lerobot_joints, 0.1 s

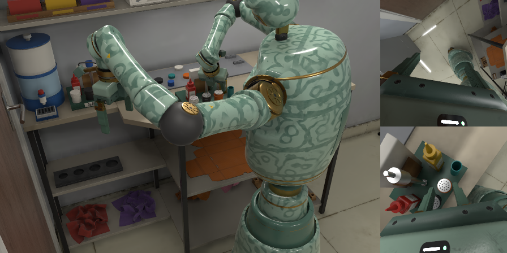R joints 113 33 -120 127 128 -117 40, 359 -235 100, -2 -50 -86, -100 0 2, 44. L joints 145 70 -113 101 163 -139 84, 413 410 324, 0 0 -100, 0 -100 0, 110. Torso joints 322. Base. Camera -135 1150 889, 34 -76 -56, -92 -39 -3
{"right_j1.pos": 113.3, "right_j2.pos": 33.5, "right_j3.pos": -120.0, "right_j4.pos": 127.1, "right_j5.pos": 128.5, "right_j6.pos": -117.3, "right_j7.pos": 39.6, "right_grip.pos": 40, "left_j1.pos": 144.8, "left_j2.pos": 69.7, "left_j3.pos": -112.8, "left_j4.pos": 100.6, "left_j5.pos": 163.0, "left_j6.pos": -139.2, "left_j7.pos": 84.4, "left_grip.pos": 100, "t1.pos": 322.2, "forward.pos": 0.0, "left.pos": 0.0, "turn_left.pos": 0.0}

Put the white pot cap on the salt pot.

{"right_j1.pos": 121.1, "right_j2.pos": 35.7, "right_j3.pos": -119.2, "right_j4.pos": 127.2, "right_j5.pos": 135.6, "right_j6.pos": -120.5, "right_j7.pos": 34.7, "right_grip.pos": 40, "left_j1.pos": 144.8, "left_j2.pos": 69.8, "left_j3.pos": -112.8, "left_j4.pos": 100.7, "left_j5.pos": 163.0, "left_j6.pos": -139.2, "left_j7.pos": 84.3, "left_grip.pos": 100, "t1.pos": 322.3, "forward.pos": 0.0, "left.pos": 0.0, "turn_left.pos": 0.0}
